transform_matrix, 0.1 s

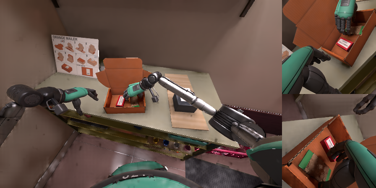R 505 -13 46, 30 4 -95, -8 100 2, 66, tips 13 4 124, 21 85 126, 4 85 126, -12 84 122, -27 85 110. L 420 213 129, 7 -4 -100, -82 57 -8, 86, tips 15 5 125, 21 -93 128, 4 -99 125, -12 -100 121, -27 -98 106. Base. Head -7 44. Camera 117 -10 520, 66 -9 -75, -12 -99 1
right matrix: -0.949 -0.085 0.303 0.505 -0.076 0.996 0.040 -0.013 -0.305 0.015 -0.952 0.046; gripper: 0.066; thumb: 0.013 0.004 0.124; index: 0.021 0.085 0.126; middle: 0.004 0.085 0.126; ring: -0.012 0.084 0.122; little: -0.027 0.085 0.110
left matrix: -0.574 -0.816 0.070 0.420 -0.819 0.572 -0.038 0.213 -0.009 -0.079 -0.997 0.129; gripper: 0.086; thumb: 0.015 0.005 0.125; index: 0.021 -0.093 0.128; middle: 0.004 -0.099 0.125; ring: -0.012 -0.100 0.121; little: -0.027 -0.098 0.106
base: 0.000 0.000 0.000
head: -0.121 0.760

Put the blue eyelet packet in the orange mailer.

right matrix: -0.950 -0.084 0.302 0.505 -0.076 0.996 0.038 -0.014 -0.304 0.014 -0.953 0.100; gripper: 0.092; thumb: 0.015 -0.010 0.123; index: 0.021 0.100 0.125; middle: 0.004 0.103 0.125; ring: -0.012 0.103 0.122; little: -0.028 0.100 0.105
left matrix: -0.574 -0.816 0.070 0.420 -0.819 0.572 -0.038 0.212 -0.009 -0.079 -0.997 0.129; index: 0.021 -0.097 0.126; little: -0.028 -0.099 0.105
